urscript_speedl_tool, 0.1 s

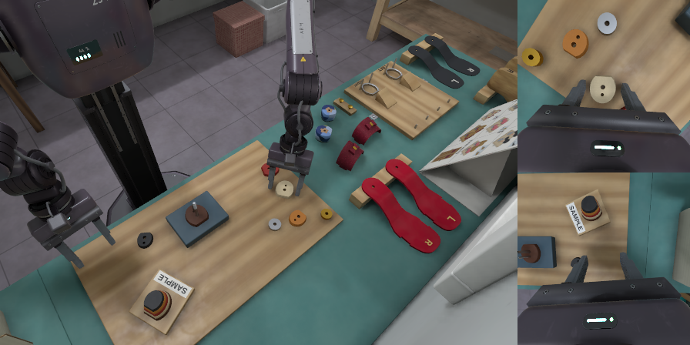R -324 652 272, 25 93 -25, -71 0 -71, 60. L 85 770 507, -10 94 -32, -96 0 29, 66. Base. Camera 796, 2 81 59, 100 -2 0

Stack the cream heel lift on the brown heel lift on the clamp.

speedl(in_tool([0.000, 0.000, 0.000, 0.00, 0.00, 0.00]), a=5) # right
rq_move(116) # right
speedl(in_tool([0.000, 0.000, 0.000, 0.00, 0.00, 0.00]), a=5) # left
rq_move(167) # left
set_base([0.000, 0.000, 0.00])
